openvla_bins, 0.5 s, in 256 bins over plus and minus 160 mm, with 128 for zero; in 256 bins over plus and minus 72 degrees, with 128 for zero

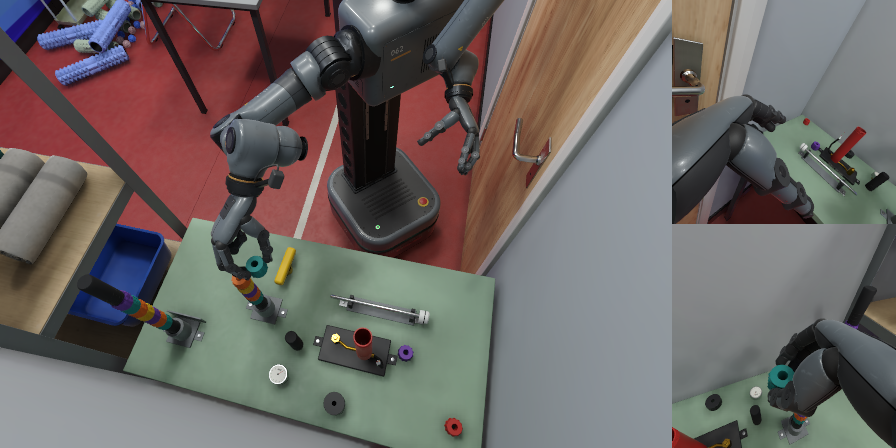R -150 73 739, 36 76 54, -82 54 -20, 31, tips 16 23 123, 26 70 125, 6 70 125, -13 42 57. L 252 -166 946, -57 80 21, -70 -60 40, 96, tips 17 13 122, 29 -106 123, 6 -107 125, -18 -107 121. Base. Camera 1051, -8 -45 -89

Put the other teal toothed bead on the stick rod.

81 115 132 128 130 132 43 129 128 128 128 128 128 128 128 128 128 129 128 128 128 128 128 128 128 255 128 128 128 128 128 128 128 128 128 128 128 128 128 128 128
